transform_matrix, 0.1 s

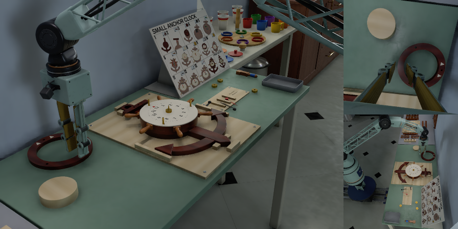R 995 287 45, -1 -1 -100, 100 -2 -1, 42. Base. Camera 175 898 657, 53 -71 -46, -80 -60 -1
matrix: 0.025 1.000 -0.006 0.995 1.000 -0.025 -0.009 0.287 -0.009 -0.005 -1.000 0.045; gripper: 0.042
base: 0.000 0.000 0.000

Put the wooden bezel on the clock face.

matrix: 0.025 1.000 0.002 0.995 1.000 -0.025 -0.004 0.286 -0.004 0.002 -1.000 0.045
